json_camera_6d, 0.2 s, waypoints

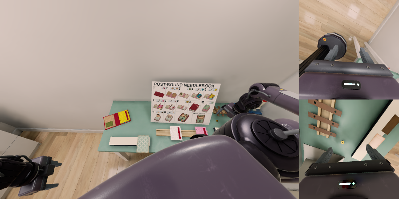R 512 136 672, -1 62 78, 42 71 -56, 108. L -423 341 451, 0 62 79, -34 -74 58, 70. Base. Head -29 52. Camera 1484, 0 -62 -78
{"right": {"position": [0.512, 0.136, 0.672], "rotation": [0.908, -0.326, 0.265, 0.420, 0.714, -0.561], "gripper": 0.108}, "left": {"position": [-0.423, 0.341, 0.451], "rotation": [-0.942, 0.264, -0.208, -0.336, -0.740, 0.583], "gripper": 0.070}, "base": [0.000, 0.000, 0.000], "head": [-0.498, 0.901]}

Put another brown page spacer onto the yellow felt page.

{"right": {"position": [0.521, 0.089, 0.709], "rotation": [0.981, -0.155, 0.120, 0.196, 0.768, -0.609], "gripper": 0.108}, "left": {"position": [-0.423, 0.341, 0.451], "rotation": [-0.942, 0.265, -0.208, -0.337, -0.740, 0.583], "gripper": 0.070}, "base": [0.000, 0.000, 0.000], "head": [-0.496, 0.901]}
